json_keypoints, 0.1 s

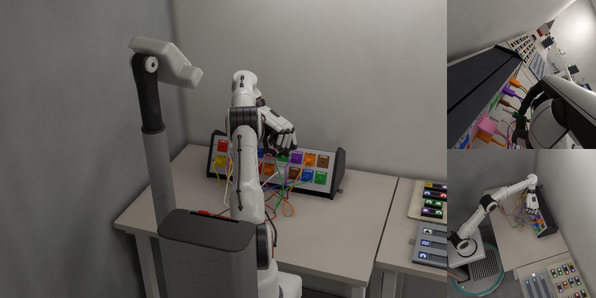R 667 118 152, -29 0 -96, 0 -100 0, 0, tips 25 52 154, 28 79 157, 9 64 88, -15 62 79, -32 60 72. Base. Camera -960 -418 1178, 79 36 -50, 38 -92 -7
{"arm": {"points": [702.3, 117.8, 266.8, 667.4, 127.6, 151.9, 667.5, 107.6, 152.0], "thumb": [25.2, 51.6, 154.2], "index": [27.7, 78.9, 156.8], "middle": [9.3, 64.1, 87.8], "ring": [-14.8, 61.9, 78.7], "little": [-31.8, 59.6, 71.6]}, "base": [0.0, 0.0, 0.000]}

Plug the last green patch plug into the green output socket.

{"arm": {"points": [718.2, 114.5, 259.2, 681.9, 125.9, 144.9, 681.9, 105.9, 144.7], "thumb": [25.3, 62.9, 148.3], "index": [28.9, 66.8, 149.6], "middle": [9.3, 64.0, 87.9], "ring": [-15.2, 62.0, 78.6], "little": [-31.0, 59.5, 71.8]}, "base": [0.0, -0.1, 0.000]}
